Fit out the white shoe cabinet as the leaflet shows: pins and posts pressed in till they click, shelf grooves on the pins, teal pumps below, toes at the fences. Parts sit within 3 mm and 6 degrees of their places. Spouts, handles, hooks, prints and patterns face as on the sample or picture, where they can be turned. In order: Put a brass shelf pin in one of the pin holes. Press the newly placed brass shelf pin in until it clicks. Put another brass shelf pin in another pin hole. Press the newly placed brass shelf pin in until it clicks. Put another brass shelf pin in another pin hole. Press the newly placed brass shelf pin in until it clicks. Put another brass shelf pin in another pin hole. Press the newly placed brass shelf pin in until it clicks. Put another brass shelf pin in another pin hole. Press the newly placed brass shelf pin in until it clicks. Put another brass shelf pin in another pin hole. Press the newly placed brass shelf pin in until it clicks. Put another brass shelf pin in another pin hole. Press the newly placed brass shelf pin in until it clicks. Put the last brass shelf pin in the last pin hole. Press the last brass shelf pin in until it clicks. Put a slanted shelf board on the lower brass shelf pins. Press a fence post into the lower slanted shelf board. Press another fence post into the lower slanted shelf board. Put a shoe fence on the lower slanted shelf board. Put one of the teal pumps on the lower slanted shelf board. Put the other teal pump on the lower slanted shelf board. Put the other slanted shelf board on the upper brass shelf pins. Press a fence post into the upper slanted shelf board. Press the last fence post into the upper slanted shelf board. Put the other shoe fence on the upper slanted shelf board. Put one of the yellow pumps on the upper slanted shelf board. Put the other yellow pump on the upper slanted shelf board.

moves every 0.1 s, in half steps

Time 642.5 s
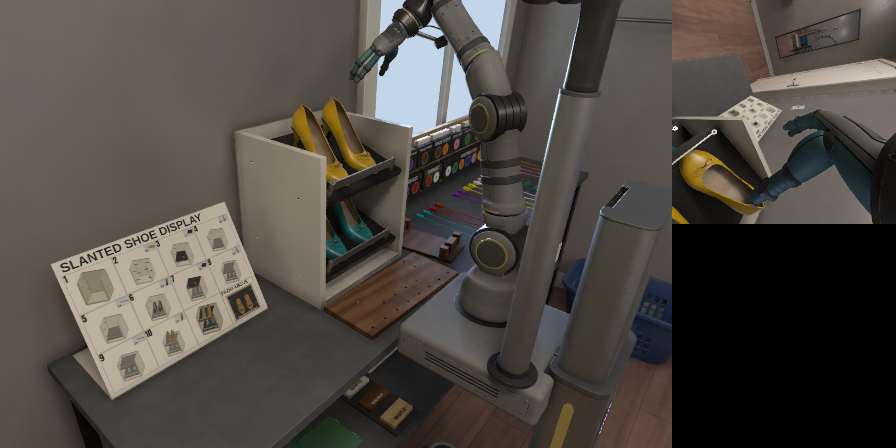C527 R521546525460585535434500425081t513490603i520589604m506589605e580556477

hold
hold
hold
hold
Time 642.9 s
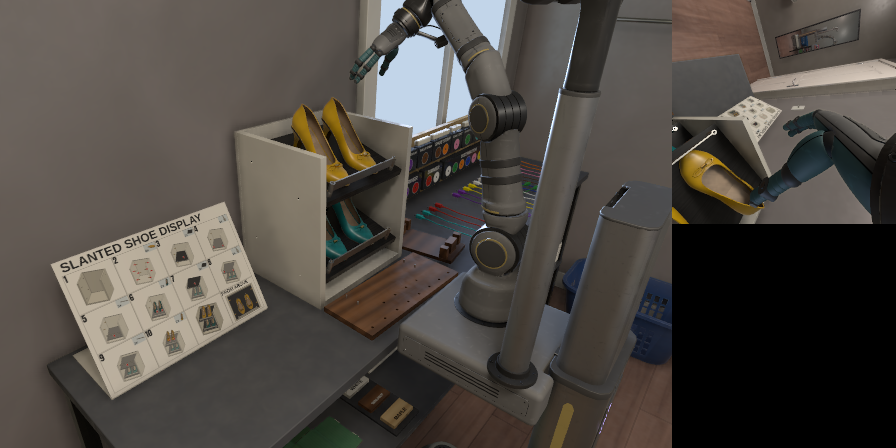C527 R521546525460585535434500425081t513490603i520589604m506589605e580556477

R499500502
hold
hold
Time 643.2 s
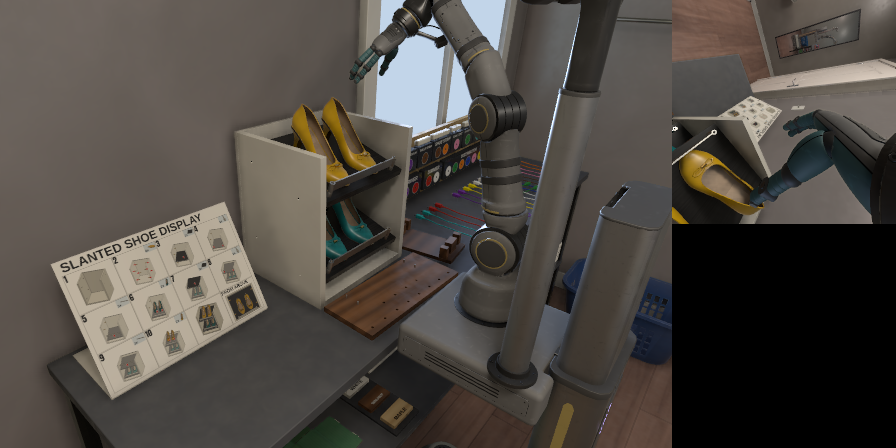C527 R521546525460585535434500425081t513490603i520589604m506589605e580556477

R499500502
done
